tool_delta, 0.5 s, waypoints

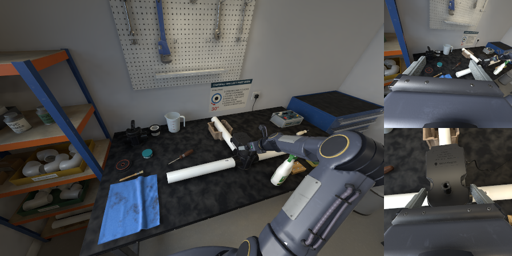R 346 579 578, -18 75 64, 97 1 26, 110. L -424 240 135, 27 19 95, 96 -10 -25, 110. Base. Camera 744, 0 60 80, 100 0 0

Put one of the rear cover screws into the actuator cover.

R558486354506483484500 L500500499500500500500 B500500500
